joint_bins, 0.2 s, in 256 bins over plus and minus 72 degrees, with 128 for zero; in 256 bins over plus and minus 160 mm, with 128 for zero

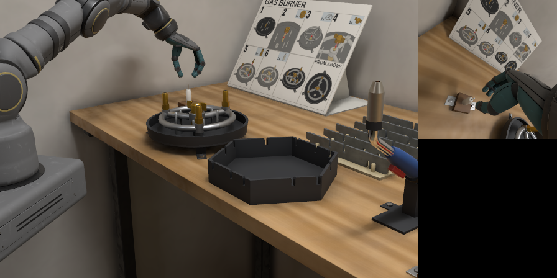R joints 17 60 34 44 -65 70 76, 668 -121 948, -1 0 -100, 49 -87 -1, 23, tips 13 21 104, 17 57 105, 3 57 105. Torso joints 524. Base. Camera -659 -649 1255, 89 32 -33, 33 -94 -2

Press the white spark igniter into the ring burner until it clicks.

128 128 128 128 128 128 128 75 128 128 128 128 128 128 128 128 128 128 128 128 128
